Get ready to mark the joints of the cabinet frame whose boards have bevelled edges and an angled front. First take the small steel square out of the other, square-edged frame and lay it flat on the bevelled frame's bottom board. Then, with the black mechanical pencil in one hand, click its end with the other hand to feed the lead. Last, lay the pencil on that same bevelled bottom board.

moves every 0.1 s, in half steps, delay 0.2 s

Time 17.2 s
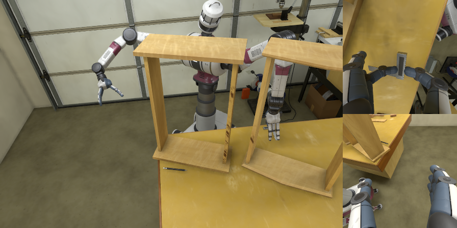C540 R380727570538555426409506458126t500425645i523574647m500574647r477574647e413660659 L635765512509599504499496600012t500518629i523421645m500488631r477414642e622630525

L525498385493508494500e505526481
L511496385495506496500e491528471
L502496385492504500500e488530470
L504498387487506503500e506534479
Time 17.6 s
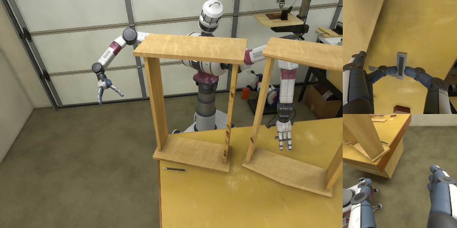C540 R380727570538555426409506458126t500425645i523574647m500574647r477574647e413660659 L641765491513599499505500600012t500518629i523421645m500488631r477414642e624635521

L508502392484508506500e523540485
L514518402477510508500e532548488
L520536420475510508500
L515548452480506505500
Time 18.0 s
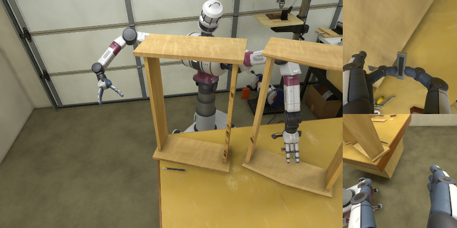C540 R380727570538555426409506458126t500425645i523574647m500574647r477574647e413660659 L642767466509599488510511599012t500518629i523421645m500488631r477414642e627644517

L508548479487504503500
L504536495
L501518498
L498508499
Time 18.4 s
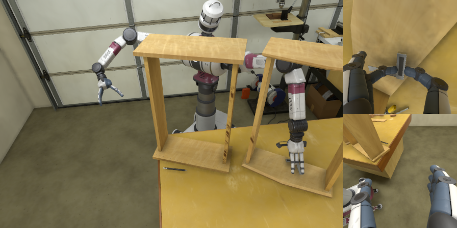C540 R380727569538555426409506458126t500425645i523574647m500574647r477574647e413660659 L645775459506598479513520597012t500518629i523421645m500488631r477414642e632653516

L499504502
hold
L500502500
hold
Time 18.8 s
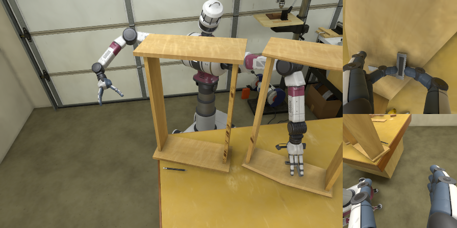C540 R380727569538555426409506458126t500425645i523574647m500574647r477574647e413660659 L645777459506597478513521597012t500518629i523421645m500488631r477413642e632654515

hold
Lt500495497i500501500m500509495r500498499
Lt500498499m500503499r500499500
Lt500501500i500499500m500499500
Lt500503500i500499500m500498500
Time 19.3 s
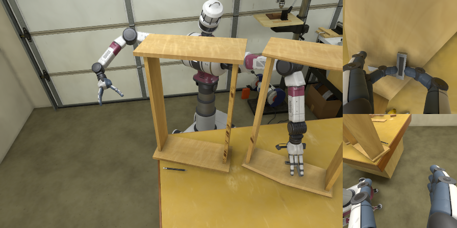C540 R380727570538555426409506458126t500425645i523574647m500574647r477574647e413660659 L644777459506597478513521597012t500518629i523422645m500488631r477413641e632654515

Lt500504500m500496500
Lt500505500i500499499m500494500
Lt500508500i500488493m500491500r500493495
Li500483490m500494500r500488491
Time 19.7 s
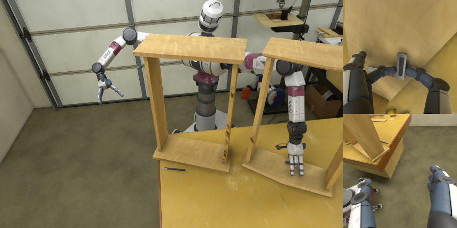C540 R380727569538555426409506458126t500425645i523574647m500574647r477574647e413660659 L644777459506597478513521597019t500521629i523420645m500484631r477414642e632654515

Lt500507501i500484490m500496500r500490493
Li500490492r500492494
L501496502i500494495r500490491
L501476504502498499500r500492493
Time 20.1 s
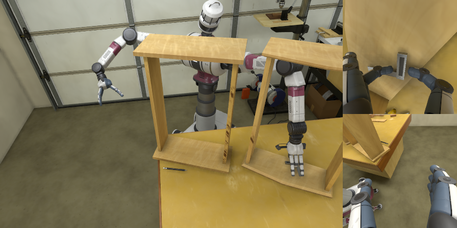C540 R380727569538555426409506458126t500425645i523574647m500574647r477574647e413660659 L644777459506597478513521597031t500527628i523403634m500478631r477405636e632654515

L501452513505496497500t500500501
L497438541510492494500t500496500i500496496
L494440575517488492500t500495500i500496496r500497498
L490458597518490495500
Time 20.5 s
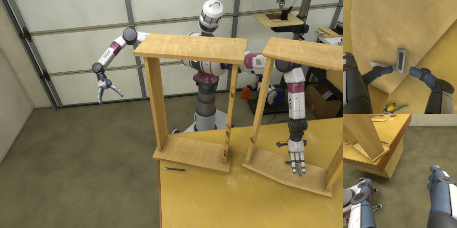C540 R380727569538555426409506458126t500425645i523574647m500574647r477574647e413660659 L644767465510598483510516598031t500527629i523401632m500478631r477401633e629646517

L487478608516492496500r500496496
L484490614513496499500r500497497
L479492615512498501500r500498498
L477492614512498503500
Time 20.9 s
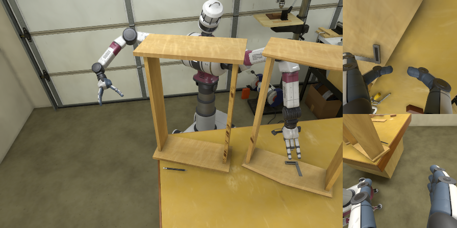C540 R380727569538555426409506458126t500425645i523574647m500574647r477574647e413660659 L642763485512599493505507600029t500524629i523401632m500478631r477398630e621633521

L475492614512498503500
L472494612517498507500
L465492607521496508500
L446490591526492509500
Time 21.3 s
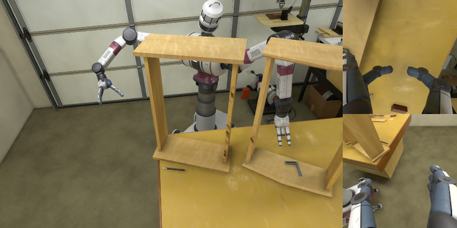C540 R380727569538555426409506458126t500425645i523574647m500574647r477574647e413660659 L637761509510600501504499600028t500524629i523401632m500478631r477398629e619626526

L424488575529492508500
L403490550525492507500
L392492533519494505500e447494481
L387496521514496504500e439496479
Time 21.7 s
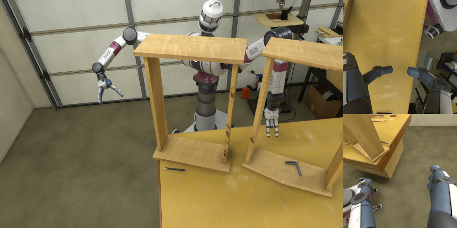C540 R380727569538555426409506458126t500425645i523574647m500574647r477574647e413660659 L619759526504598520498480598028t500524629i523401632m500478631r477398629e612623526

L384496514508496502500
L381498509
L382498507501498502500
L382498507
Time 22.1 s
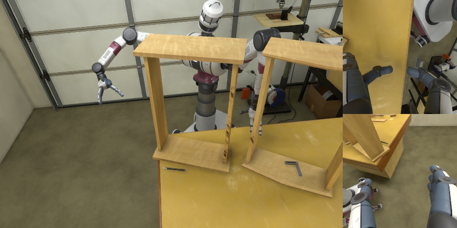C540 R380727569538555426409506458126t500425645i523574647m500574647r477574647e413660659 L598758530503597525497475597028t500524629i523401632m500478631r477398629e596622522

L380498507
L381498505
L379500502497500503500
L380500500
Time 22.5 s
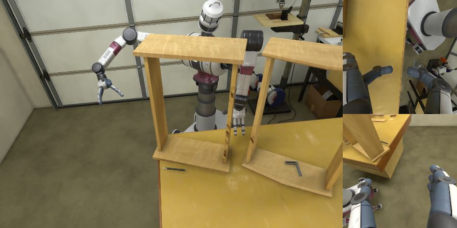C540 R380727569538555426409506458126t500425645i523574647m500574647r477574647e413660659 L574757531503597526497475597028t500524629i523401632m500478631r477398629e578622522

L380500501497500503500
L378500498495500503500
L378500498493500504500
L377500496493502504500
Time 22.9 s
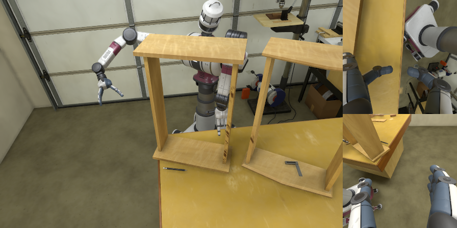C540 R380727569538555426409506458126t500425645i523574647m500574647r477574647e413660659 L546757532504597522497478598028t500524629i523401632m500478631r477398629e560622526

L378500492492502506500
L379500486488502505500
L382502478486502507500
L388504463481502509500
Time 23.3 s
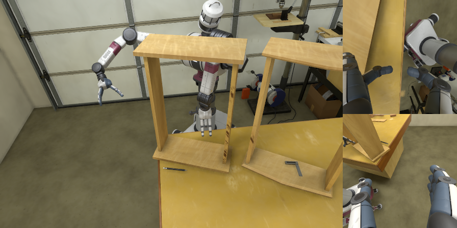C540 R380727569538555426409506458126t500425645i523574647m500574647r477574647e413660659 L525757530502599516499484599028t500524629i523401632m500478631r477398629e544624535

L401504444474504512500
L430508421469506514500
L456510403469506516500
L472510391474504514500
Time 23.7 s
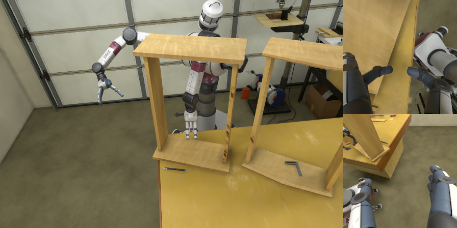C540 R380727570538555426409506458126t500425645i523574647m500574647r477574647e413660659 L505759519496600499503501600028t500524629i523401632m500478631r477398629e533629541

L475508385481504509500
L466506387
L455506392496502501500
L445504396498502499500
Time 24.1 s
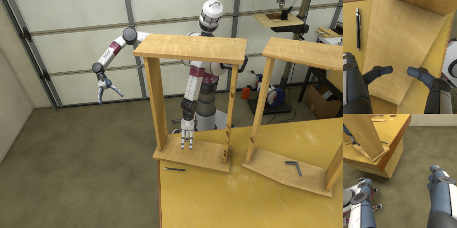C540 R380727570538555426409506458126t500425645i523574647m500574647r477574647e413660659 L497761493489599486505514599028t500524629i523401632m500478631r477398629e532635534

L440500399499504502500e499562452
L440496399496506505500e505564450
L446496400492508508500
L457496416487508509500
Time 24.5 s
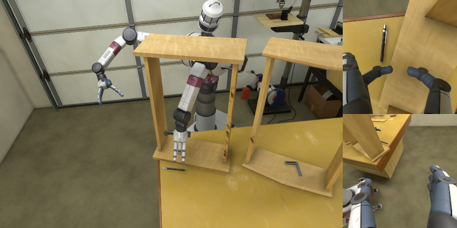C540 R380727569538555426409506458126t500425645i523574647m500574647r477574647e413660659 L486761474488598486508514599028t500524629i523401632m500478631r477398629e532648525

L468494435487508509500
L485496465
L495498488495502503500
hold
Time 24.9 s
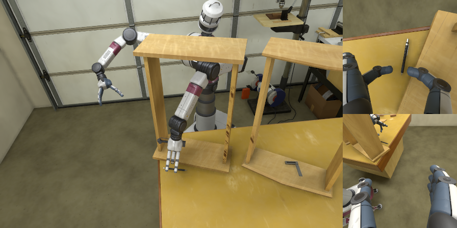C540 R380727569538555426409506458126t500425645i523574647m500574647r477574647e413660659 L480760460483597481512522597028t500524629i523401632m500478631r477398629e532657520

hold
L500500500499500502500
R500506500 L500508500
R500522500e498520499 L500524500e493520502
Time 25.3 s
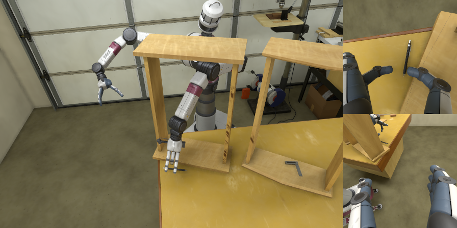C540 R380727569538555426409506458126t500425645i523574647m500574647r477574647e413660659 L479760460482596480512523597028t500524629i523401632m500478631r477398629e532656520

R498542499e496538501 L499542502e489536503
R498552499e495548503 L500552500501500498500e489542501
R499544498e495542505 L499544498e490538499
R502530501e496532507 L500530500e492526500
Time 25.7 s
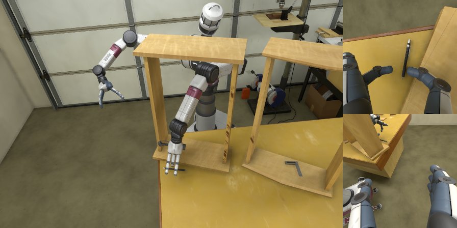C540 R380736569538555426409506458126t500425645i523574647m500574647r477574647e412667659 L479769460482596480512523597028t500524629i523401632m500478631r477398629e531662520

Re498514508 L500508500e495510503
R499498502 Le499498504
hold
hold
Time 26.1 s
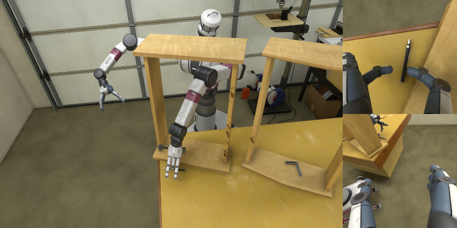C540 R380738569538555426409506458126t500425645i523574647m500574647r477574647e411671660 L479771460482596480512523597028t500524629i523401632m500478631r477398629e530665520

R501502498
hold
L502504501502500499500i500496497m500501499
L502512499510502492500t500498499i500497498m500504498r500501501
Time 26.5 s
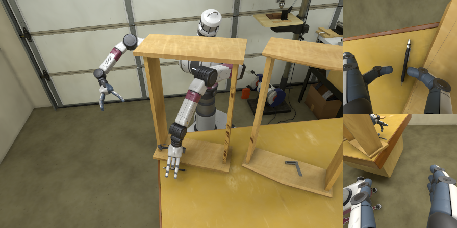C540 R380738569538555426409506458126t500425645i523574647m500574647r477574647e411671660 L479771460482596480512523597028t500524629i523401632m500478631r477398629e530666520

L501520496517504484500t500498500i500497497m500503500r500499500
L499522496520506481500t500498499i500499499m500502500r500500501
L499520496520506481500t500496498i500501501m500506498r500504503
L501518496519504484500t500500499i500498498m500501500r500501500
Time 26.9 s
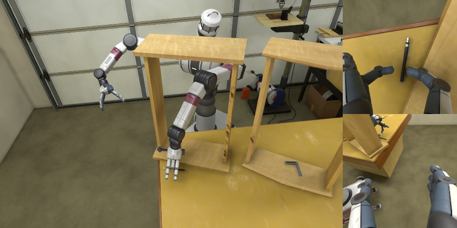C540 R380738569538555426409506458126t500425645i523574647m500574647r477574647e411671660 L480775460493599492517509598023t500522629i523400631m500481630r477398630e528674518

L502516499513502489500t500498499i500499499m500504499r500501501
L502512501t500499501i500497497m500498502r500497498
L500506500502500499500t500499500i500498498m500502500r500499499
L500502500t500499501i500496496m500498501r500499499
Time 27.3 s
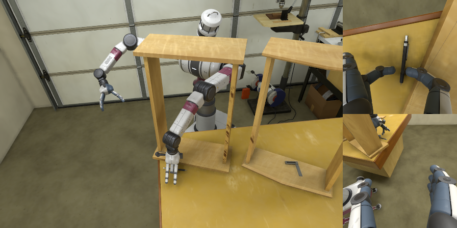C540 R380738569538555426409506458126t500425645i523574647m500574647r477574647e411671660 L480778460499600500518500598019t500520628i523400632m500484630r477398630e527687516

hold
hold
hold
hold
L500504500
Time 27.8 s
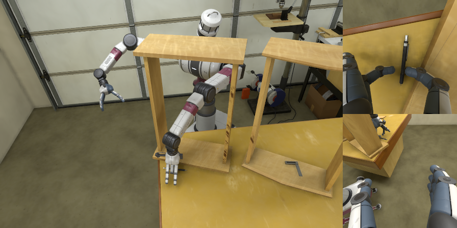C540 R380738569538555426409506458126t500425645i523574647m500574647r477574647e411671660 L480778460499600500518500598020t500520629i523400632m500482630r477398629e528688515

L498508499498502499500
L498510499
L498508499
L500508500
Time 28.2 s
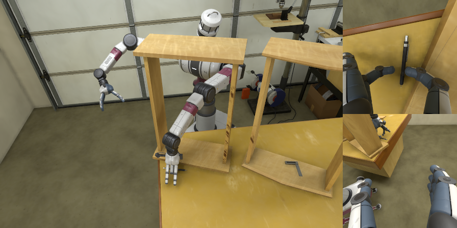C540 R380738569538555426409506458126t500425645i523574647m500574647r477574647e411671660 L480779460500600500519501598020t500520629i523400632m500482630r477398629e527689516

L500510500501500498500
L500510500
L499510498
L499506496
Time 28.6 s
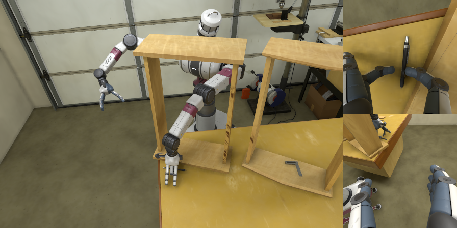C540 R380738569538555426409506458126t500425645i523574647m500574647r477574647e411671660 L480781460501600500519500598020t500520629i523400632m500482630r477398629e527691516

L500506494
L500506494
L500508494
L499508496
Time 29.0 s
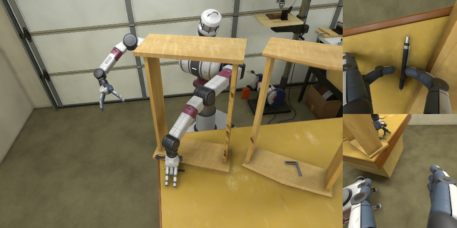C540 R380738569538555426409506458126t500425645i523574647m500574647r477574647e411671660 L480782459501600500519500598020t500520629i523400632m500482630r477398629e527695515

L499508498
L498508499i500495495
L500510500i500494495
L500500500
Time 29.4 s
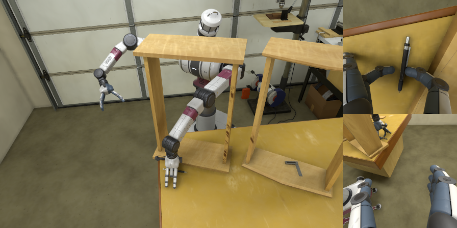C540 R380738570538555426409506458126t500425645i523574647m500574647r477574647e411671660 L479783458500600499519500598020t500520629i523400631m500482630r477398629e528698515

Li500498497
Li500501501
hold
hold
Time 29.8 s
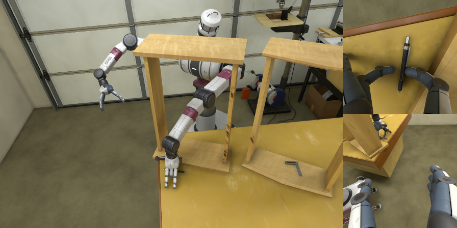C540 R380738569538555426409506458126t500425645i523574647m500574647r477574647e411671660 L479783458500600500519500598020t500520629i523397628m500482630r477398629e528697515

hold
Lt500495500m500505500
hold
Lm500505500
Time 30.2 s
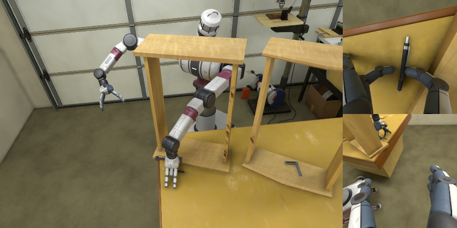C540 R380738569538555426409506458126t500425645i523574647m500574647r477574647e411671660 L480783458500600500519500598016t500518629i523397629m500484630r477398629e528697515

Lt500497500m500505500
Lt500497500m500505500
Lt500497500m500505500
Lt500496500m500505500
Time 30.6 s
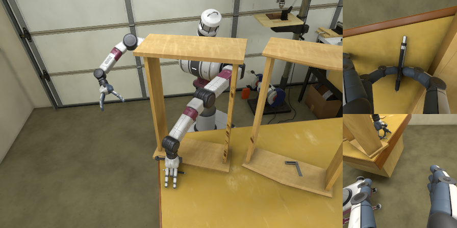C540 R380738569538555426409506458126t500425645i523574647m500574647r477574647e411671660 L479783458500600500519500598007t500514629i523397629m500490631r477398629e528697515

Lt500498498m500504497r500501501
Lt500494496i500503503m500510493r500506505
Lt500491493i500507506m500516488
L500498500i500507506m500515490r500506505
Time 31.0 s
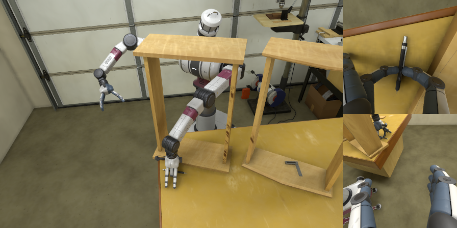C540 R380738569538555426409506458126t500425645i523574647m500574647r477574647e411671660 L479783458500600500519500598004t500513629i523398630m500491630r477399630e528697515

L500494500t500490494i500507506m500516491r500506505
L501484502i500507506r500506505
L501472502499500502500i500508506r500506505
L505460505494502507500r500507505
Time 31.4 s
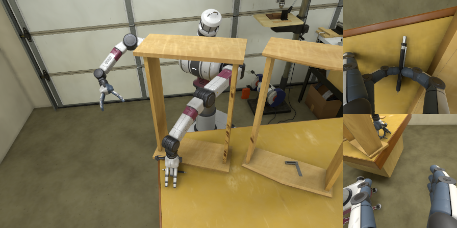C540 R380738569538555426409506458126t500425645i523574647m500574647r477574647e411671660 L480782458500600499519500598002t500512628i523405636m500492630r477405636e527695515

L511454513487506511500
L517450521481508516500
L522462525479510517500
L524478525479510517500m500516489r500502501
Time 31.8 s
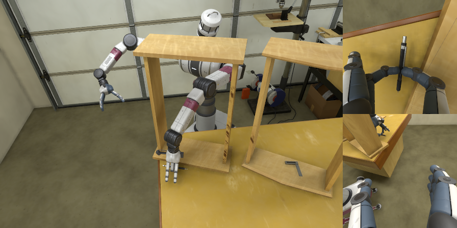C540 R380738569538555426409506458126t500425645i523574647m500574647r477574647e411671660 L481773460493599491522511597002t500512628i523410640m500493630r477411640e529673518

L521490522481508516500
L514496516484506512500i500501500r500502501
L508500510r500503502
hold
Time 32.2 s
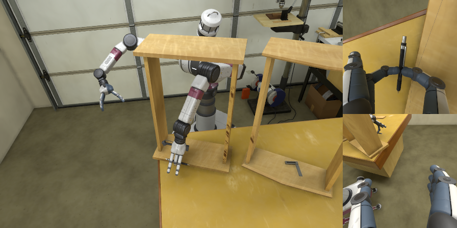C540 R380738569538555426409506458126t500425645i523574647m500574647r477574647e411671660 L485769465480595477526528592002t500512628i523412641m500493630r477414641e533658521

L500500500
L500500500500500500500r500500499
hold
Lr500500499
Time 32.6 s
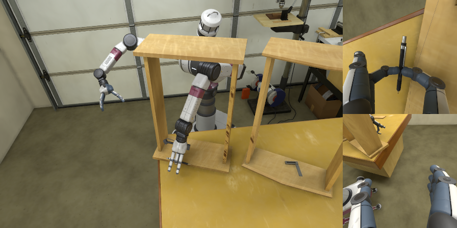C540 R380738569538555426409506458126t500425645i523574647m500574647r477574647e411671660 L485769465480595477526528592002t500512628i523416643m500493630r477416643e533657521

R500494500 L500494500r500504502
R500480500e504482501 L500480500r500506503e503482505
R502462501e506466500 L500462500e502468509
R502452501e507458498 L500452500e502460509
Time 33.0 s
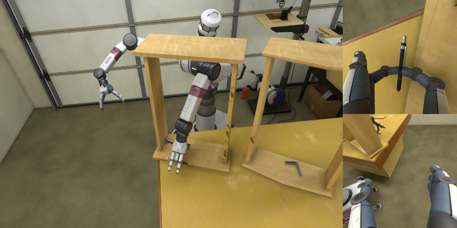C540 R380737569538555426409506458126t500425645i523574647m500574647r477574647e412670660 L485767465480595477526528592002t500512628i523416643m500493630r477419644e534656522

R501458502e505460497 L502458501500500500500e500462506
R498466499e504464495 L500468500e499466504
R499482498 L500482500e498482501
R500496500 L500496500
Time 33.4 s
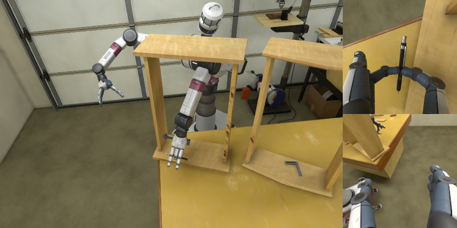C540 R380727570538555426409506458126t500425645i523574647m500574647r477574647e413661660 L485758465480595477526528592002t500512628i523416643m500493630r477422645e534648523

R500502500
hold
hold
hold
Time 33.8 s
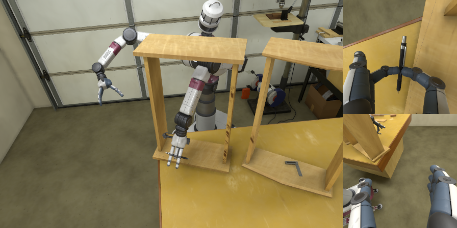C540 R380727569538555426409506458126t500425645i523574647m500574647r477574647e413660659 L485758465480595477526528592002t500512628i523416643m500493630r477422645e533648523

Rt500501500
Rt500512505i500492504m500492504r500492504
Rt500546511i500474509m500474509r500474509
Rt500578504i500451510m500451510r500451510
Rt500599483i500451506m500451506r500451506
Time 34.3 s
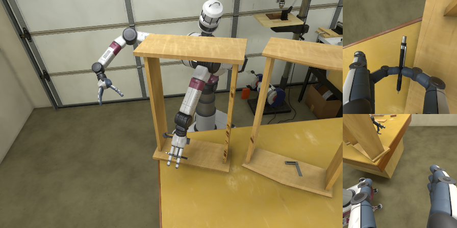C540 R380727569538555426409506458122t500430647i523570649m500570649r477570649e413660659 L485758465480595477526528592002t500512628i523416643m500493630r477422645e534647523

Rt500581474i500458500m500458500r500458500
hold
Rt500520487i500492499m500491499r500492499
Rt500508494i500496497m500482496r500496497
